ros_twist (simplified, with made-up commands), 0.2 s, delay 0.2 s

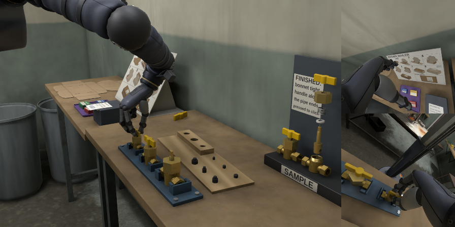R 225 -406 76, 2 -3 -100, -78 63 -3, 7, tips 15 33 125, 24 55 126, 6 56 125, -10 41 62, -21 40 56. L 580 -94 427, 0 0 -100, -100 0 0, 96, tips 15 12 123, 21 -106 124, 4 -106 125, -13 -107 122, -28 -104 102. Base. Camera -624 -1000 448, 83 47 -30, 48 -88 -3

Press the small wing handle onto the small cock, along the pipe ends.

right_twist: {linear: {x: -0.002, y: 0.003, z: -0.018}, angular: {x: 0.00, y: 0.00, z: 0.00}}
right_gripper: {position: 0.000}
right_thumb: {thumb_x: 0.000, thumb_y: 0.000, thumb_z: 0.000}
right_index: {index_x: 0.000, index_y: 0.000, index_z: 0.000}
right_middle: {middle_x: 0.000, middle_y: 0.000, middle_z: 0.000}
right_ring: {ring_x: 0.000, ring_y: 0.000, ring_z: 0.000}
right_little: {little_x: 0.000, little_y: 0.000, little_z: 0.000}
left_twist: {linear: {x: 0.000, y: 0.000, z: 0.000}, angular: {x: 0.00, y: 0.00, z: 0.00}}
left_gripper: {position: 0.096}
left_thumb: {thumb_x: 0.000, thumb_y: 0.000, thumb_z: 0.000}
left_index: {index_x: 0.000, index_y: 0.000, index_z: 0.000}
left_middle: {middle_x: 0.000, middle_y: 0.000, middle_z: 0.000}
left_ring: {ring_x: 0.000, ring_y: 0.000, ring_z: 0.000}
left_little: {little_x: 0.000, little_y: 0.000, little_z: 0.000}
cmd_vel: {linear: {x: 0.000, y: 0.000}, angular: {z: 0.00}}
